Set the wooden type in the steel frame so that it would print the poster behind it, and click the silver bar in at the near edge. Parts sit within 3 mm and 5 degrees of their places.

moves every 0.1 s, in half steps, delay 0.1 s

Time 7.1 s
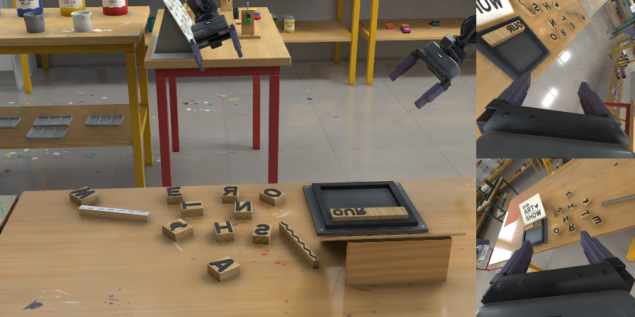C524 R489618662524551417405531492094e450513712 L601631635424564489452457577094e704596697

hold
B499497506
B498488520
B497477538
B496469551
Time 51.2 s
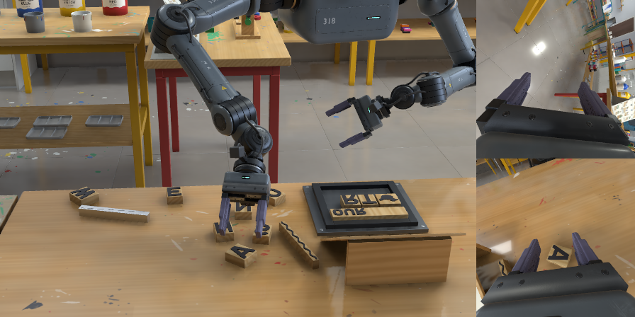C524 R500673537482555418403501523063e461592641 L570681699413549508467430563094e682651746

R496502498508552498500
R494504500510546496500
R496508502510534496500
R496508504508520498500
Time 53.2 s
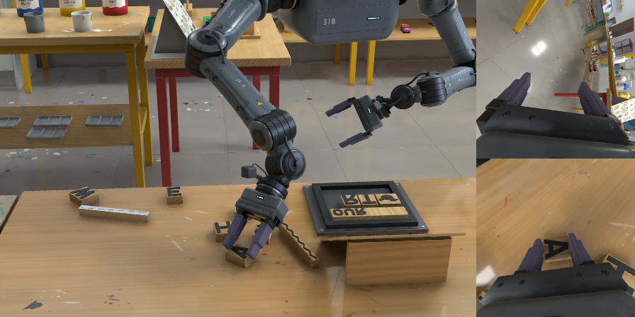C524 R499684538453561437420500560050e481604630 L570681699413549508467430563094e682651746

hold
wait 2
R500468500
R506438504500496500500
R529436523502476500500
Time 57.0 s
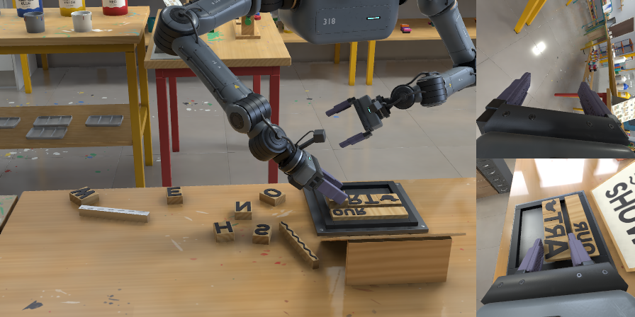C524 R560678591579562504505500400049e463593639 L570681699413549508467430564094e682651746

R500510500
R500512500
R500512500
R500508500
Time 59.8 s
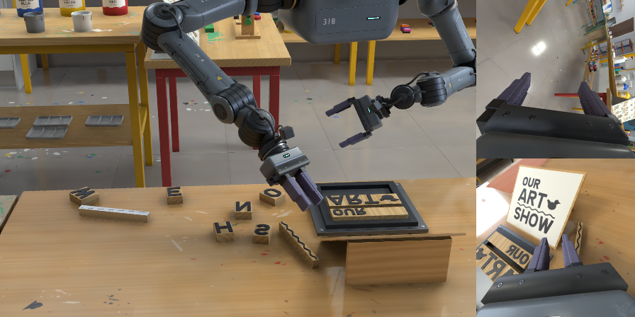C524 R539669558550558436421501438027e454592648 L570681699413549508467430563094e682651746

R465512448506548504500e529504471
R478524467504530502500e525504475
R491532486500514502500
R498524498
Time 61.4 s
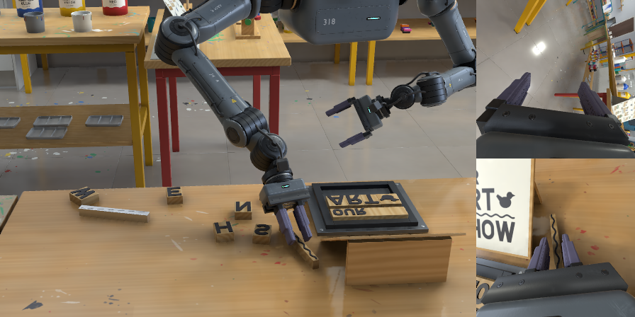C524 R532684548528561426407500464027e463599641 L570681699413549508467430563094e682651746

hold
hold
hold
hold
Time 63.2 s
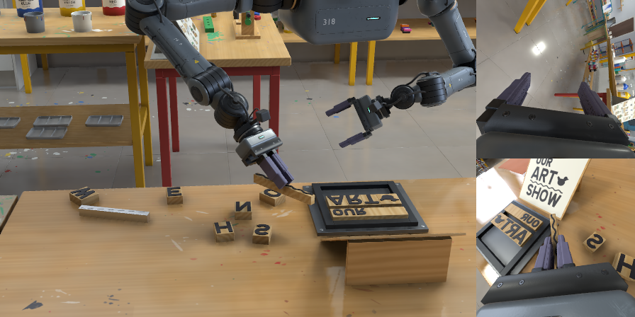C524 R527667584559562448434500425012e441587666 L570681699413549508467430563094e682651746

R533496563500462498500
R548500552500462500500
R564502543500462500500
R582504532500462500500
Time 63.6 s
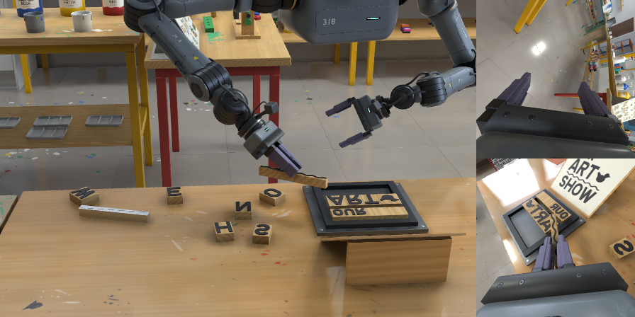C524 R536666597571561466458500409012e440586669 L570681699413549508467430563094e682651746

R593506522502462500500e541510426
R601506513500464502500e552512417
R605506509500466502500e560514417
R605512511500466500500e570522419
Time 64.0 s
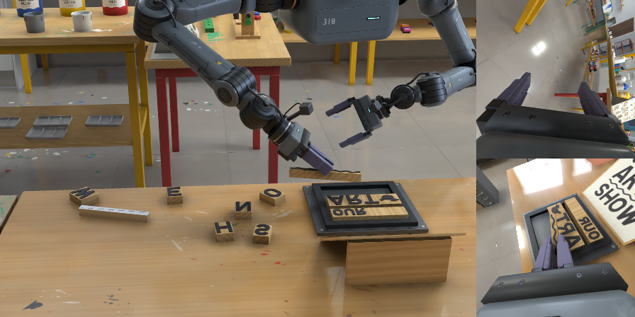C524 R557668602578562488485500401012e448588655 L570681699413549508467430564094e682651746

R596514507500468500500e573520427
R566524507500478500500e558514447
R532530502500490500500e535516472
R508520502
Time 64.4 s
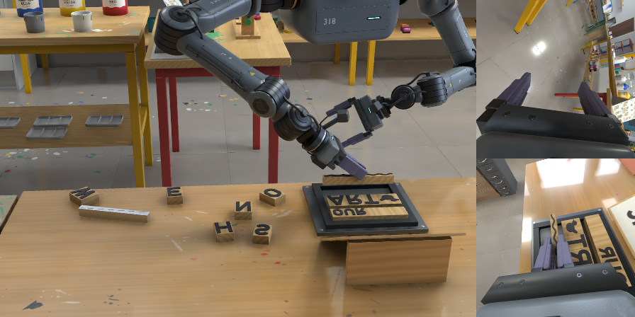C524 R574671603579562503504500400012e463592639 L570681699413549508467430563094e682651746

hold
hold
hold
R500510500500500502500
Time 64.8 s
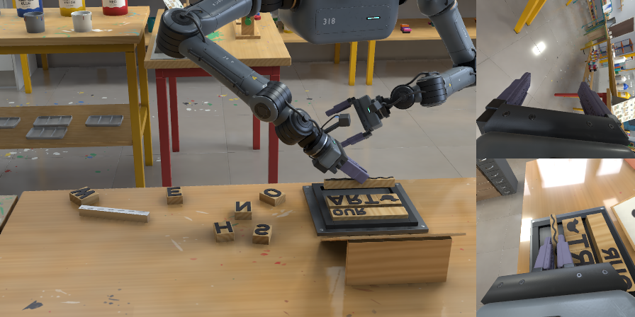C524 R575674603578562504505500400012e465594638 L570681699413549508467430563094e682651746

R500522500500500506500
R500524500498500506500
R500520498498500504500
R502512500500500504500
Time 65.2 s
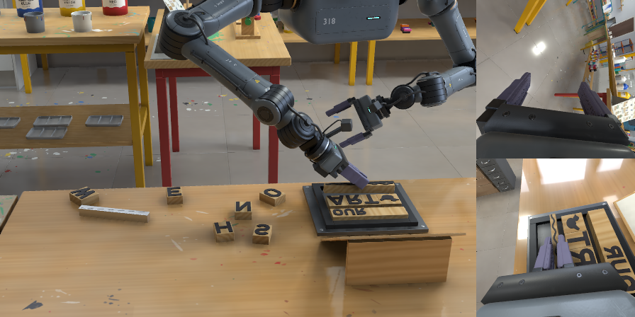C524 R575677603577564504505500400012e466595637 L570681699413549508467430563094e682651746

R504504500500500502500
R502502500
R500504500500500498500
R500506500500500494500
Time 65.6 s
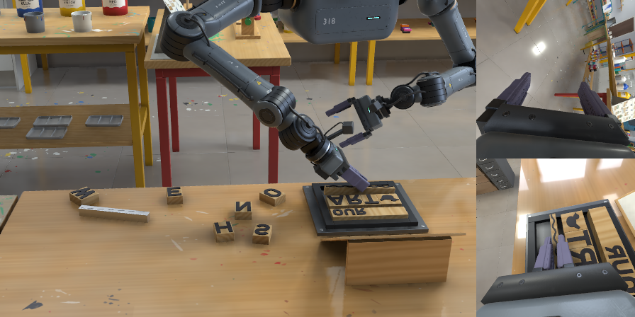C524 R575679603576565504505500400012e467595637 L570681699413549508467430564094e682651746

R500508500500500494500
R498510500500500496500
R498508500502500496500
R498504500
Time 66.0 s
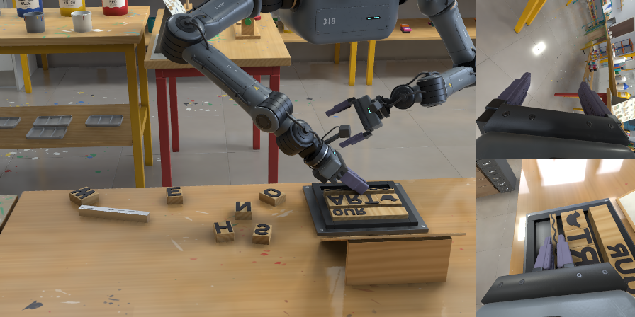C524 R575681603578562504505500400012e467597637 L570681699413549508467430563094e682651746

hold
hold
R500500500500500500510
R500500500500500500506
hold
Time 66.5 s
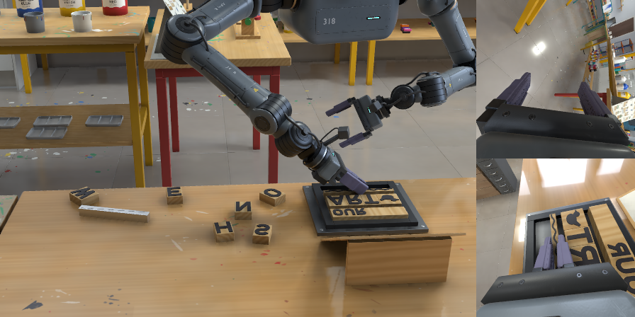C524 R575681603579562504505500400012e467597637 L570681699413549508467430563094e682651746

hold
hold
hold
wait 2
R500488500
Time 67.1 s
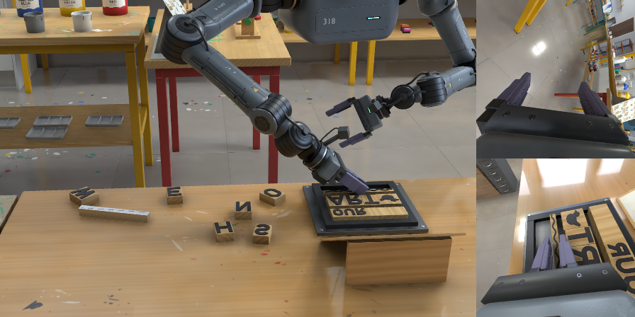C524 R575681603579562504505500400018e467597637 L570681699413549508467430563094e682651746

R500478500500500502500
R500476504498500506500
R500482510499500512500
R499490526499500514500
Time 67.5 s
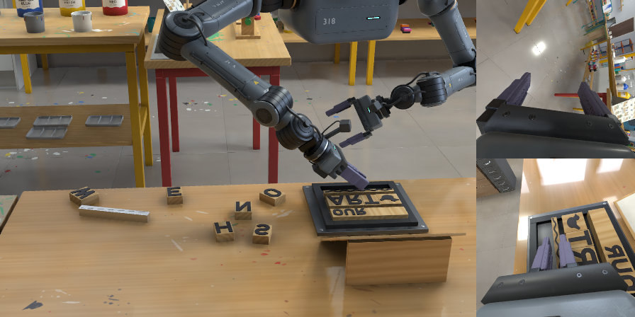C524 R575677604576564504505500400018e466595638 L570681699413549508467430564094e682651746

R498498538499500516500
R496512532501500516500
R497518514501500514500
R500522504
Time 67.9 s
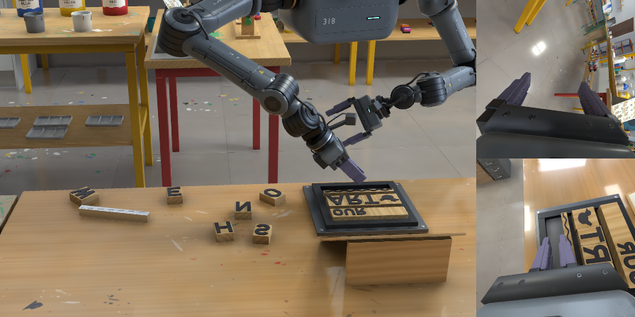C524 R574677610569572504505500400018e466593637 L570681699413549508467430563094e682651746

R502524500
R500522494
R499516484
R501510476
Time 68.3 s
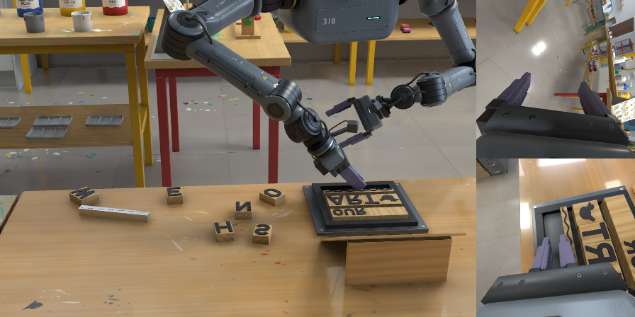C524 R574683609567574504505500400018e468595636 L570681699413549508467430563094e682651746

R503504474
R503500472
R501500474
R499500484
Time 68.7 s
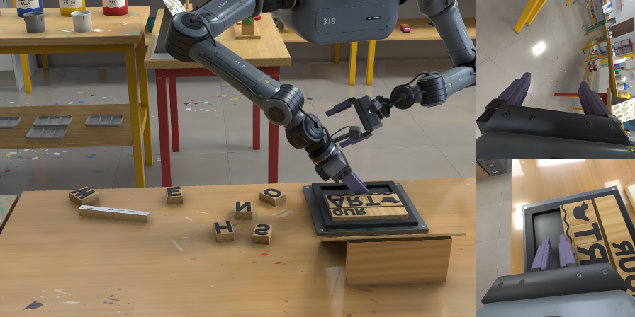C524 R575684604567574504505500400018e470595634 L570681699413549508467430563094e682651746

R500500496
R500500502
R500500506
R500500508
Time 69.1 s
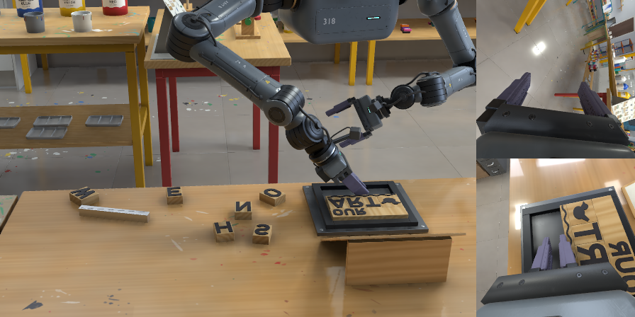C524 R575684603567574504505500400018e471595634 L570681699413549508467430563094e682651746

hold
hold
hold
R498468498e492476500
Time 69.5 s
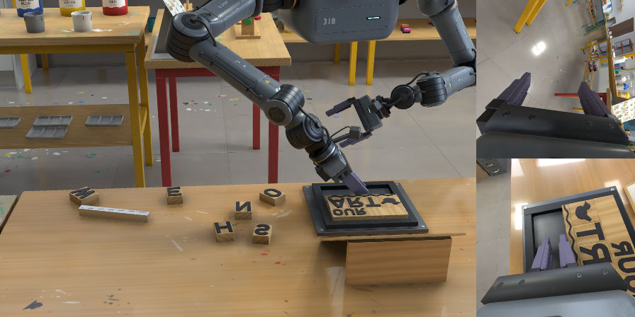C524 R575684604567574504505500400018e471595634 L570681699413549508467430563094e682651746

R492438500500502500540
R462432498498520500540
R428444499500538498540
R406466500500550496540
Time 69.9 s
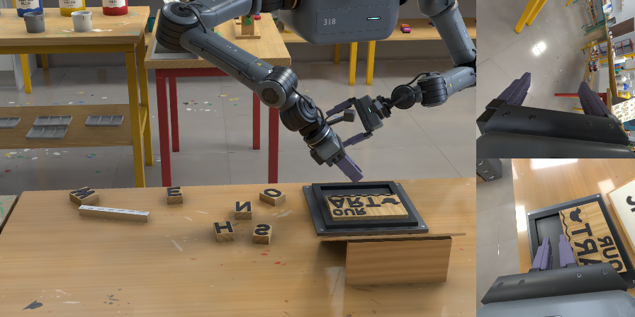C524 R569672603567574496494499400019e464590638 L570681699413549508467430564094e682651746

R396490499500556496540
R394498499500556496527
R394500497498556496500
R392500497496558496500
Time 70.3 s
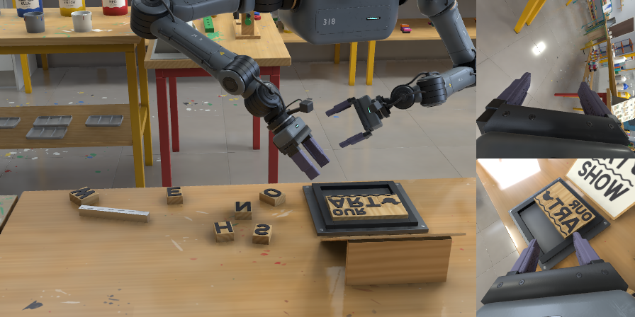C524 R546669603562572468454500411067e446587658 L570681699413549508467430563094e682651746

R390500499498558496500
R388500499498558496500
R386502499496556496500
R380502500496556498500e481480573
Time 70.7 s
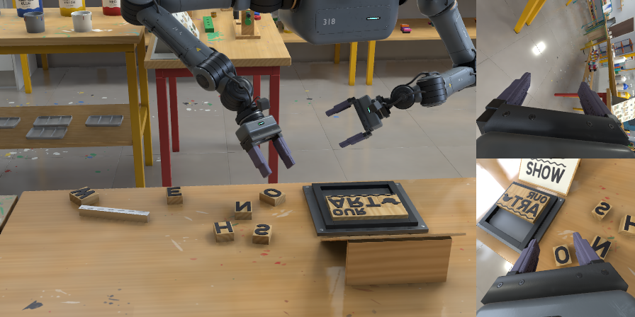C524 R521669603543569443420500440067e437583678 L570681699413549508467430563094e682651746

R376500500496558500500e485482567
R374500500496556498500e489484561
R374500500496554498500e493484554
R372500502496552500500e498486544
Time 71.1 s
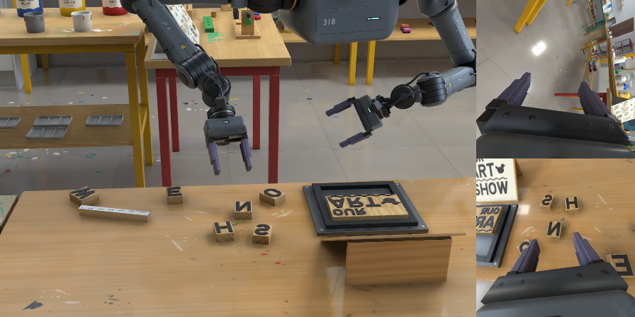C524 R493669603516567428402500479067e434579693 L570681699413549508467430563094e682651746

R372500502496550502500e498490540
R372500502496548502500e498492536
R374500502496544500500
R374500504498540500500
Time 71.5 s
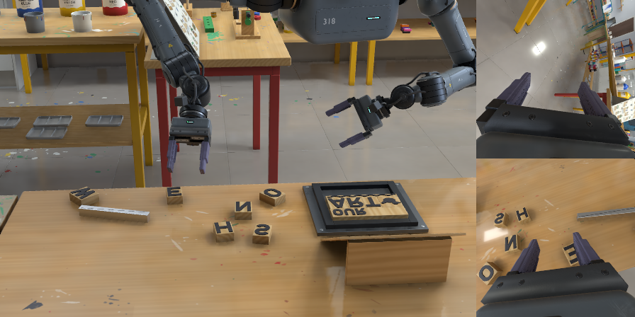C524 R465669604488565425401500516067e433576703 L570681699413549508467430563094e682651746

R372500504498540502500e501498522
R372500504498538502500e501504520
R376498504498536502500
R376498504498538502500
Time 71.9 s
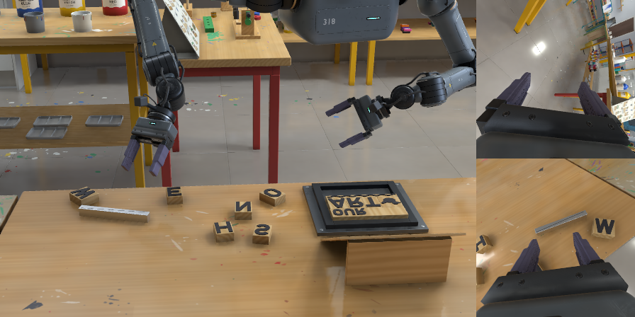C524 R440669605468564430409500541067e433575708 L570681699413549508467430563094e682651746

R376500504498538502500e500506496
R380504504498534502500e498516490
R392512505498530502500
R432524503500520502500
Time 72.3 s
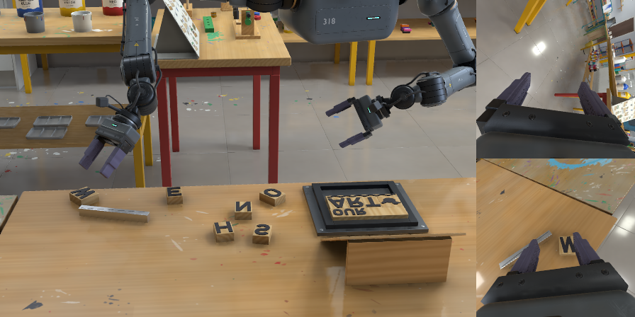C524 R409670606447562442426500567067e433577707 L570681699413549508467430563094e682651746

R472530501500510500500
R496522500
hold
R502502500
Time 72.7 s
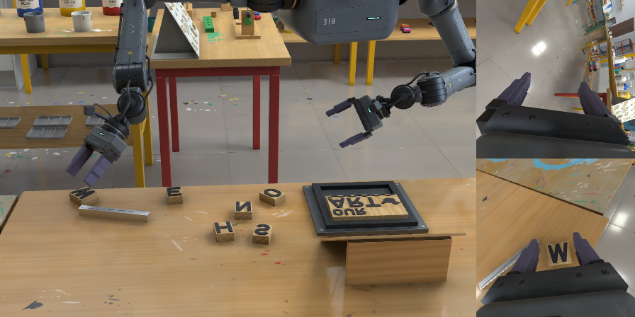C524 R403674606443562445431500572067e433578702 L570681699413549508467430564094e682651746

hold
R500504498
R500520500
R502536502
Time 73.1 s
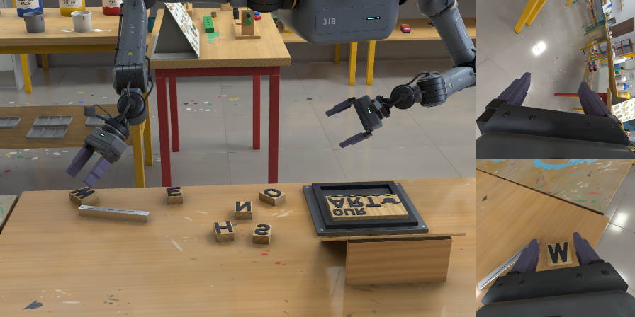C524 R403675606443562445431500572067e433578701 L570681699413549508467430563094e682651746

R500542500
R500540500
R500524500
hold
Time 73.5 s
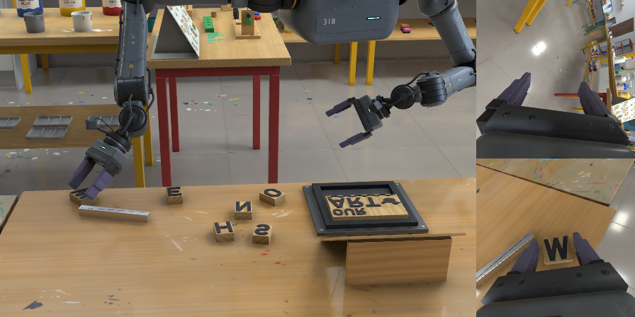C524 R403684606444562445430500572067e433580694 L570681699413549508467430564094e682651746

hold
R500500502500500500475
R500500500
hold
hold
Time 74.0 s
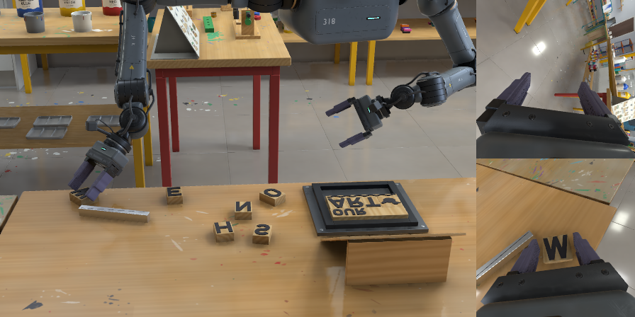C524 R403684606444562445430500572067e433580694 L570681699413549508467430563094e682651746

hold
hold
hold
hold
R502468500
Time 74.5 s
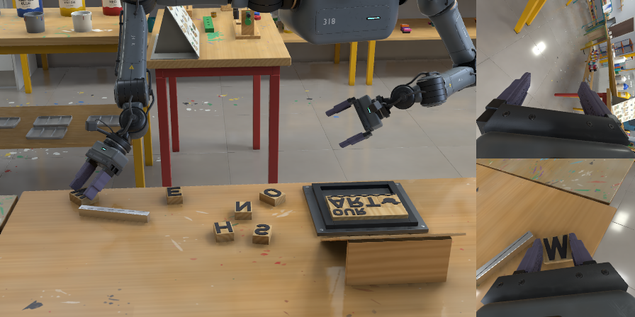C524 R403684606444562445430500572052e433580694 L570681699413549508467430563094e682651746

R508438500500498500500e497488556
R540438500502492500500e499488556
R576454500502484500500e498492542
R600474497500482498500
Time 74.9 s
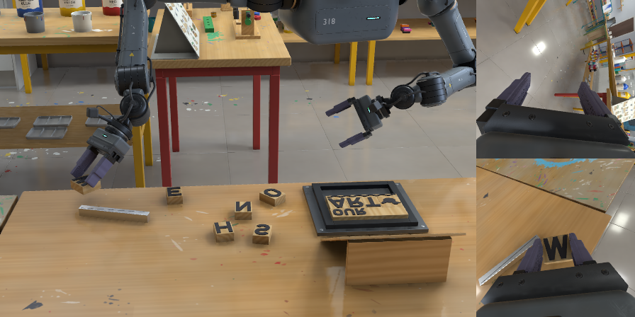C524 R407674606445562444429500570052e433578702 L569681699413549508467430563094e682651746

R610492497500480498500
R610498499502478498500
R610498499502478498500e500500490
R610500499502480498500e499506486
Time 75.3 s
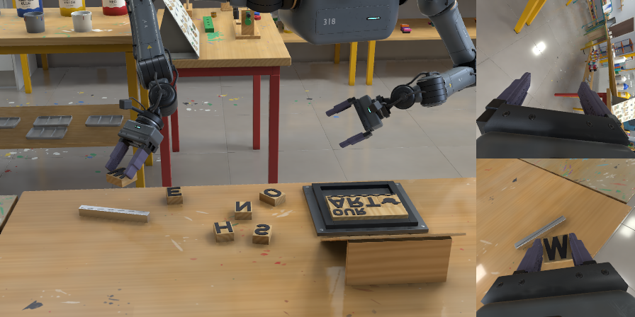C524 R430671606455563437419500558052e433576705 L570681699413549508467430563094e682651746

R610500499502480498500e499510480
R610500499502480500500
R610500499502480500500
R610500501502480498500
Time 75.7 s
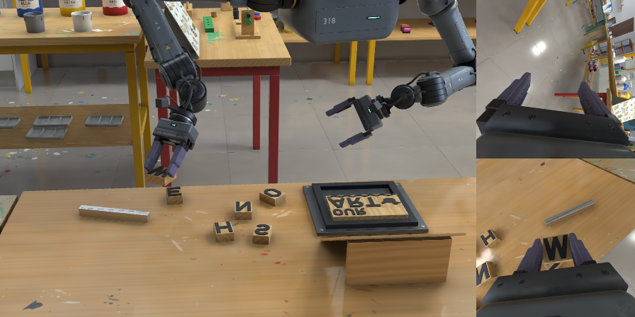C524 R455670606466565432411500545052e433578700 L570681699413549508467430563094e682651746

R610498501502482498500
R610498499500482500500
R610500499500482500500
R610500501500484500500
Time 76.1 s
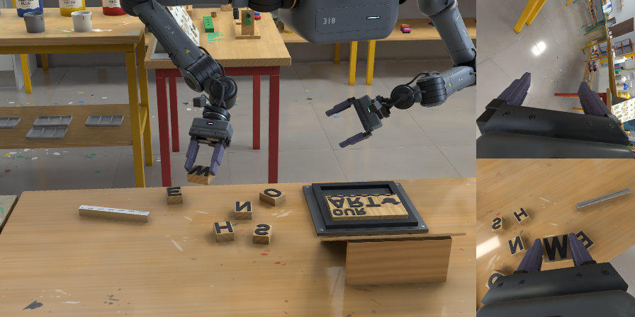C524 R479670606476566428405500532052e434580688 L570681699413549508467430563094e682651746

R608498501500486500500
R608498499500486500500
R604500499500486500500
R584500500500490500500
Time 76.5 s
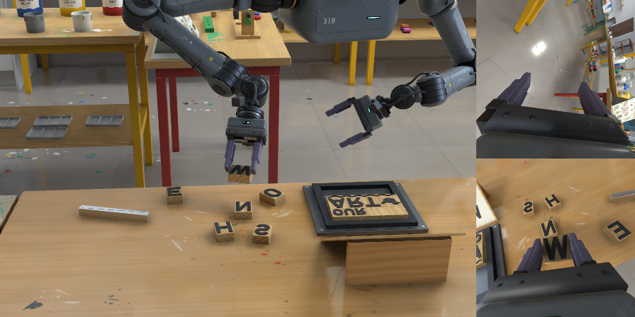C524 R504670606484566426402500520052e439587671 L570681699413549508467430563094e682651746

R560498501500494498500
R548498500500494498500e517526473
R546500500500494500500e517536481
R562500501498494500500e525548477
